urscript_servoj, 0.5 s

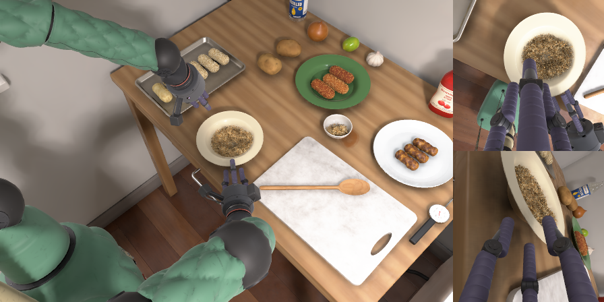R joints 5 31 65 76 121 55 -95, 536 60 43, 56 79 -25, 14 20 97, 37. L joints -4 5 36 93 -46 34 95, 562 200 196, 35 6 -93, 80 -53 27, 28. Torso joints 302. Camera 194 -413 1016, 32 46 -83, 75 -65 -7
servoj([0.0879, 0.5359, 1.1311, 1.3262, 2.1156, 0.9666, -1.6607]) # right
rq_move(163) # right
servoj([-0.0656, 0.0925, 0.6265, 1.6228, -0.8058, 0.5895, 1.6561]) # left
rq_move(184) # left
set_torso([0.302])

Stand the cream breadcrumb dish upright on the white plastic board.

servoj([0.0485, 0.5840, 1.1203, 1.2747, 2.1502, 0.9543, -1.6523]) # right
